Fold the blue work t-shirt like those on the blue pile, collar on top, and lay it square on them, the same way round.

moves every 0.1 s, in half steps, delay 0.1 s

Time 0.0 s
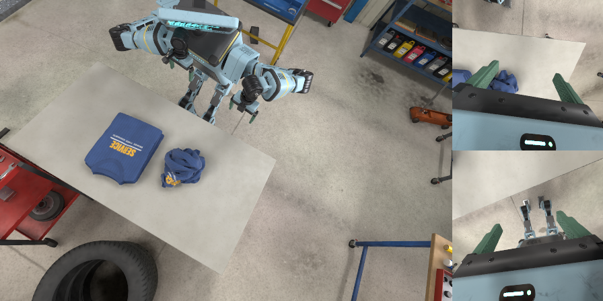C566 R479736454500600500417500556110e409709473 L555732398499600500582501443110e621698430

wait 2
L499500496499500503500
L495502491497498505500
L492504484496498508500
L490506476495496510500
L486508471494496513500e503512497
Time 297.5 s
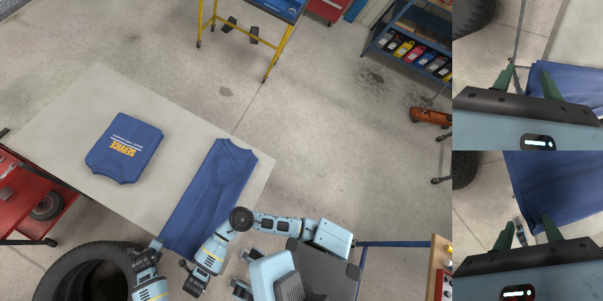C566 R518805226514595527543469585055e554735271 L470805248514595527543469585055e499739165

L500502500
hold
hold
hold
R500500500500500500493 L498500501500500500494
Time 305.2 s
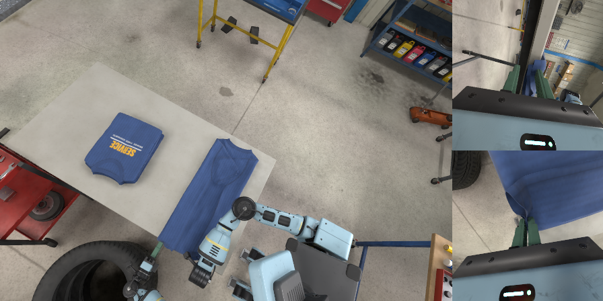C566 R521802232509598518545480587005e557733286 L472808253545515588507401513032e510769171

L500494500500500500494
L501494502
L501494502500500500494
L501494502
L498494501500500500495
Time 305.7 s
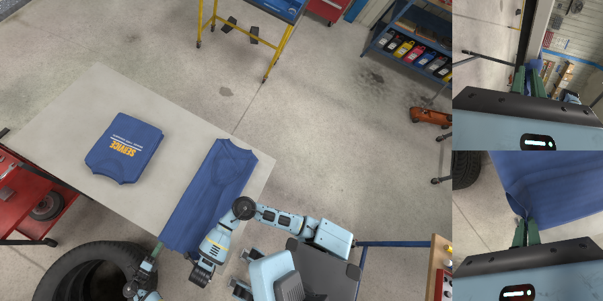C566 R522802232509598518545480587005e557733286 L472806253545515588507401513013e509769167

L498494501
L500492500500500500495
L501492502
L500494500
hold
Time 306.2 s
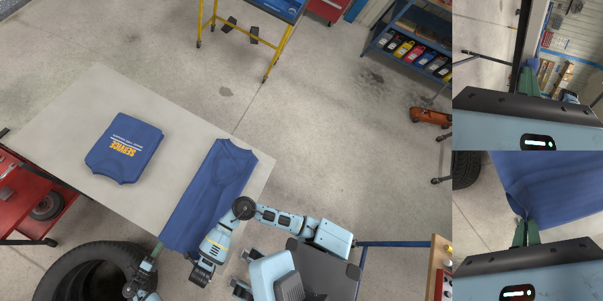C566 R522802232509598518545480587005e557733286 L472804253545515588507401513000e508769165

hold
hold
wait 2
L492502484
L485504469500500500516
L487504473
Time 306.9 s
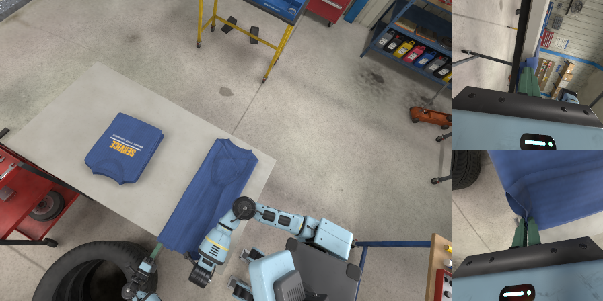C566 R522802232509598518545480587005e557733286 L471804251545515588507401513000e508769164

L494504487500500500526
L496502493
L496502493500500500519
L496502493
L498504494500500500519
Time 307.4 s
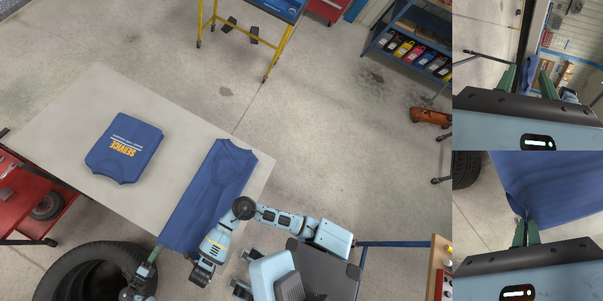C566 R522802232509598518545480587005e557733286 L469805248545515588507401513049e508768164

L498502494
L498504494
L496502495
hold
hold
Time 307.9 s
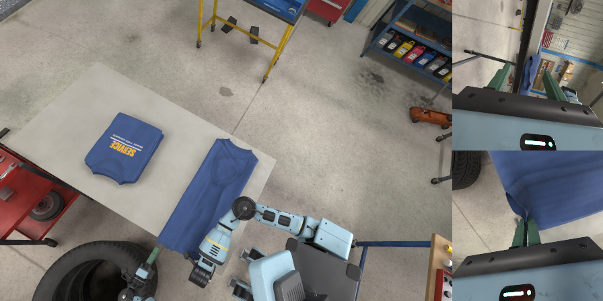C566 R522802232509598518545480587005e557733286 L469805246545515588507401513065e508768165

hold
L510498516
L517496532
L522496539
L518496536
L511492521
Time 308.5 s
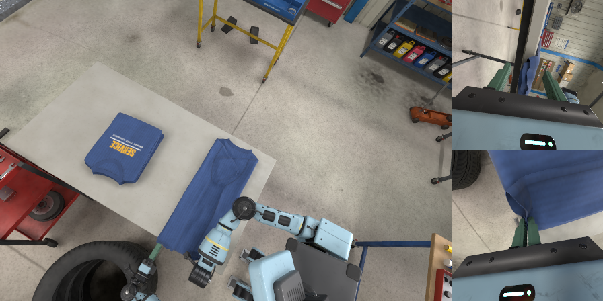C566 R522802232509598518545480587005e557733286 L472804252545515588507401513065e508769165

L504488507
L500486500
L497486499
L496480495
L496476493
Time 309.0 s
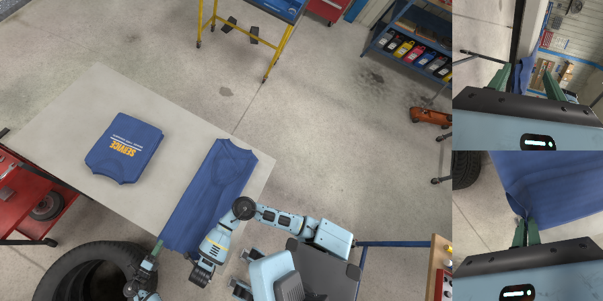C566 R522802232509598518545480587005e557733286 L473801254545515588507401513065e508769162

L496478493
L496482495
L496484495
L499484496
L503490501
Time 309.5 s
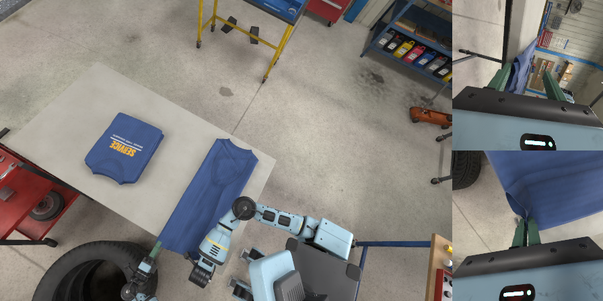C566 R522802232509598518545480587005e557733286 L472796253545515588507401513065e506768158

L504496507
L503498509
L503498509
hold
hold
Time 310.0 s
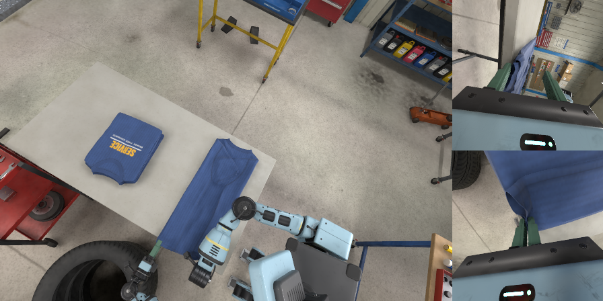C566 R522802232509598518545480587005e557733286 L473794254545515588507401513065e506768157

L501500502
hold
L499500496498500501495
L487504475489500504500
L477506455478500510500
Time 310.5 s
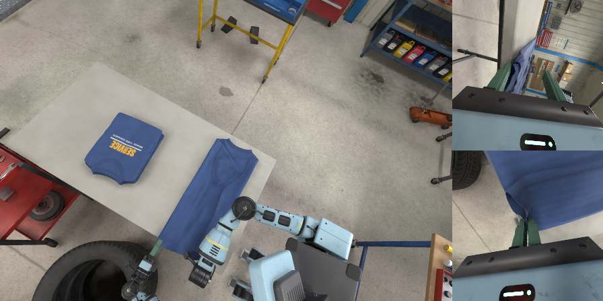C566 R522802232509598518545480587005e557733286 L473795254545517588508401515060e506767156

L480506465472500516500
L494508487470500517497
L501510502469500515500
L499510503471500514500
L498510501471500514500
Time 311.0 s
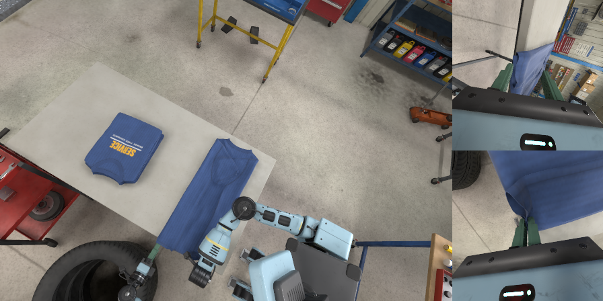C566 R522802232509598518545480587005e557733286 L470797248541542581519409537057e502760150

L500510500469500515500
L500508500469500515500
R500502500498500501500 L498508501471500514497
L501510504471502514500
L502510506471502514500
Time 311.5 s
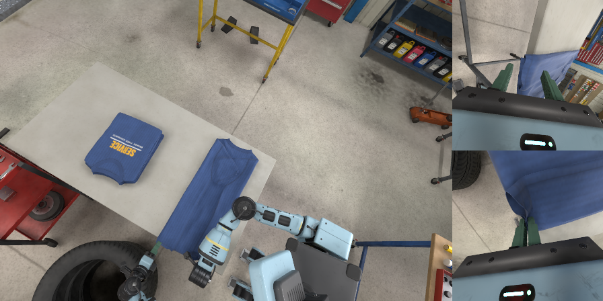C566 R521802232509598518545480587005e557733286 L470800248533570564531428562054e499750153

L502508506473500513500
L504508505473500513500
L504508505473500513500e498464530
L502508506473500513500
L501510502
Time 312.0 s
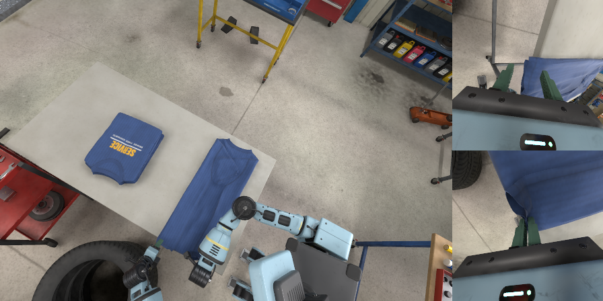C566 R521802232509598518545480587005e557733286 L470802249524586545539449576054e498743159

L500514500495500504500
L499518498498500501500
L500516500
L501510502
L501504502
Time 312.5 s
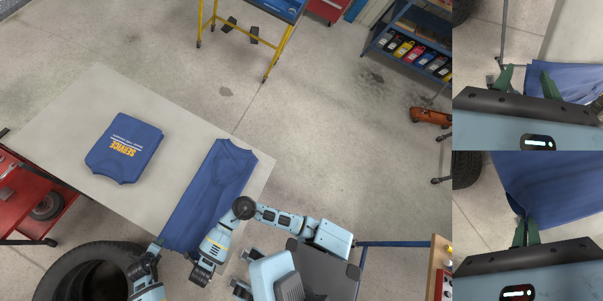C566 R521802232509598518545480587005e557733286 L470806249520590539541456580054e499742162

L503504503
L504504507
L506504511
L506504513
L506504511
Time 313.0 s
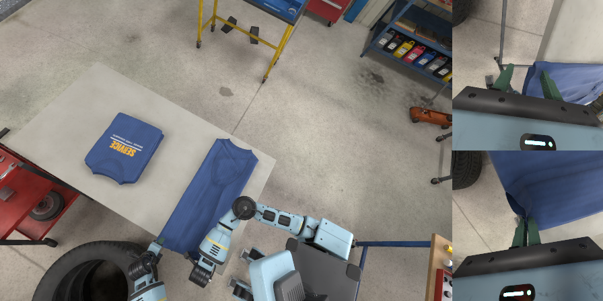C566 R522802232509598518545480587005e557733286 L471806251520590539541456580054e499743164

L506504511
L504504511
L504504511
hold
hold
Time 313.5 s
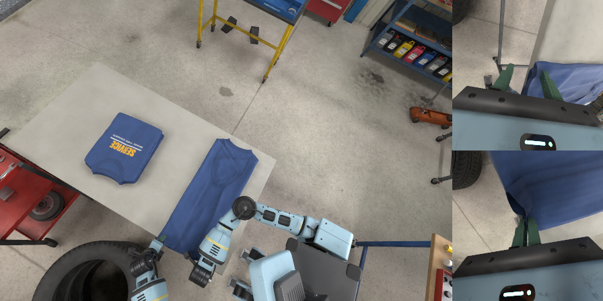C566 R522802232509598518545480587005e557733286 L473806254520590539541456580054e499743166

hold
L499502496
L498502494
L497502492
L496502493500500500494
